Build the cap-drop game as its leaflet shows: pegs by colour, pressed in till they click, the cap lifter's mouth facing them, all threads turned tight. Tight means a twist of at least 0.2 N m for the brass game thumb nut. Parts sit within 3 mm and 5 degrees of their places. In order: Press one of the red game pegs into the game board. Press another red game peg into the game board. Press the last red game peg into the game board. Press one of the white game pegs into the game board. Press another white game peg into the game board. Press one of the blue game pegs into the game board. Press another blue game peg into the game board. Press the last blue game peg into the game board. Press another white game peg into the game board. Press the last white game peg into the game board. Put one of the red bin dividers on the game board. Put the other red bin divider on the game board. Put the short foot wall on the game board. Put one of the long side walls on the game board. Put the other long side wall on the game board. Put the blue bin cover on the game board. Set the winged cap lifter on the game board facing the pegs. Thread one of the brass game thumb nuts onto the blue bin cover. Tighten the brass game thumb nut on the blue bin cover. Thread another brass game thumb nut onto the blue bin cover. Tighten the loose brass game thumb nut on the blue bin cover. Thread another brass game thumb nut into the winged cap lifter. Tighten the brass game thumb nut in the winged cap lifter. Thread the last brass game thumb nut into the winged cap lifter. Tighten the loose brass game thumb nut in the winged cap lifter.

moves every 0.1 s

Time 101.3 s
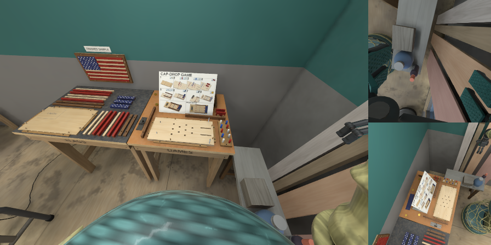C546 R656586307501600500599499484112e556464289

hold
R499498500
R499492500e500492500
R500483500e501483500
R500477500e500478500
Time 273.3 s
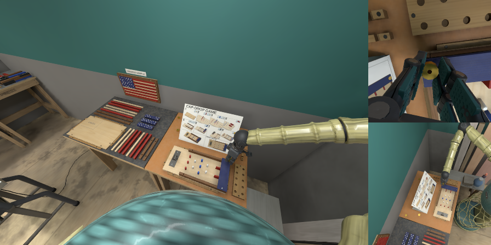C546 R577685340500600500430500429022e663557293

R484501509
R487502508
R495502503
R500502499
R501502499
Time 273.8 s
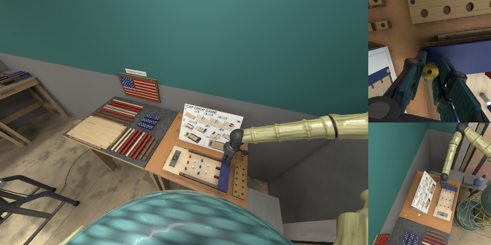C546 R573687342500600500430500429022e659557299

R500502501e500504500
R499502501e500504500
R499503500e499504501
R499502499e501501500
Re500502500
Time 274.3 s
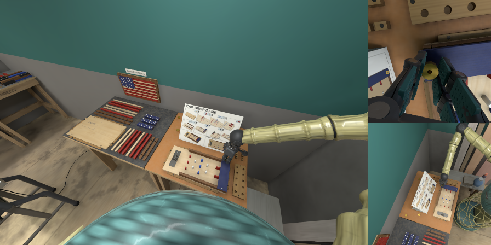C546 R573688343500600500430500429022e659559299

hold
R500501499
hold
R499501500500503500500
R500501499500522500500e502505498
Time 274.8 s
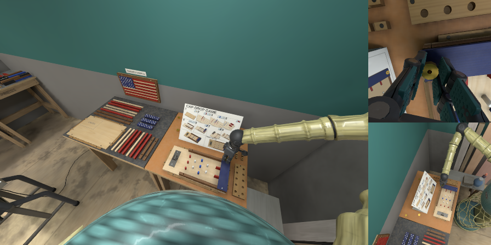C546 R573688343500600500429500430022e659559299

R500501499500542500500e506512494
R500501499500551500500
R500501500500553500500e506512494
R500501500500554500500
R500501500500554500500e506514493
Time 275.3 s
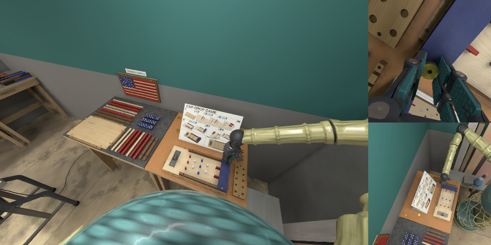C546 R573688343500600500401500512022e662564296

R501501500500553500500
R501501499500554500500e506512493
R501501499500554500500e505515493
R501501500500553500500
R501501499500553500500e504512494
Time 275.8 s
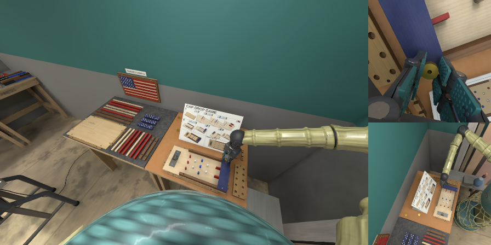C546 R573688343500600500456500590022e665570292

R501501499500554500500e504512494
R501501499500554500500e505512494
R501501499500554500500e503512494
R501501499500554500500
R501501499500553500500e503512494
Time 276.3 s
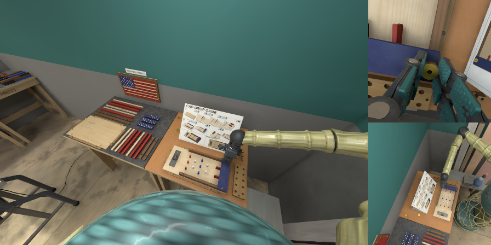C546 R573688343500600500552500585022e667576290

R501501499500553500500
R501501499500554500500e502512495
R501501499500554500500
R501501499500553500500e503512494
R501501499500553500500
